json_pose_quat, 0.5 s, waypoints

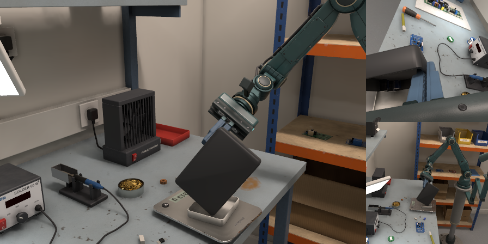R 408 287 188, 15 89 -42, 82 12 56, 2. Camera 13 953 491, 55 -78 -32, -82 -58 0
{"arm": {"position": [0.408, 0.287, 0.188], "rotation": [0.193, -0.433, -0.724, -0.502], "gripper": 0.002}}

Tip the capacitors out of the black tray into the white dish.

{"arm": {"position": [0.417, 0.259, 0.178], "rotation": [0.249, -0.427, -0.669, -0.554], "gripper": 0.000}}
